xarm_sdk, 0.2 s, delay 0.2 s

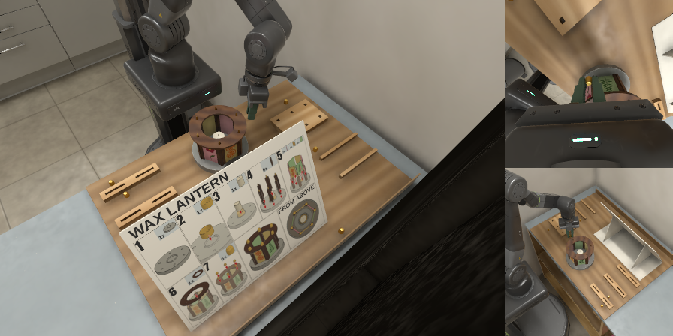R 451 45 121, -6 -12 -99, 87 -50 0, 12. Base. Camera 944 -339 760, -44 35 -83, 61 79 1
arm.set_servo_cartesian([450.8, 44.8, 121.0, 179.8, 7.6, 60.2])
arm.set_gripper_position(96)
base.move(0.0, 0.0, 0.0)

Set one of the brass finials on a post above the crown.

arm.set_servo_cartesian([437.5, 0.3, 179.9, 180.0, 7.9, 60.2])
arm.set_gripper_position(59)
